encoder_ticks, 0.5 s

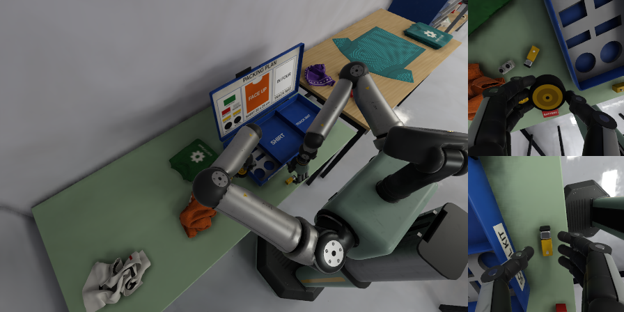R joints 114 17 -125 135 -55 -1 27, 330 -90 66, -1 -1 -100, -99 10 1, 38, tips 0 -28 145, 23 27 146, 0 27 146, -23 27 146. L joints 118 30 -118 112 -68 17 -129, 491 144 158, 1 -1 -100, -47 -88 0, 54, tips 0 39 145, 23 -25 146, 0 -33 146, -23 -25 147. Torso joints 705. Base. Camera 170 489 1053, 39 -35 -85, -64 -77 3
3343,2236,628,3588,1420,2032,2357,38,0,-28,145,23,27,146,0,27,146,-23,27,146,3394,2391,701,3323,1273,2242,585,54,0,39,145,23,-25,146,0,-33,146,-23,-25,147,705,0,0,2048

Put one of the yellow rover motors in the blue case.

3320,2227,619,3576,1427,2012,2334,40,0,-30,145,23,28,147,0,28,147,-23,28,147,3394,2391,701,3323,1273,2242,585,40,0,25,144,23,-18,145,0,-26,144,-23,-17,145,705,0,0,2048
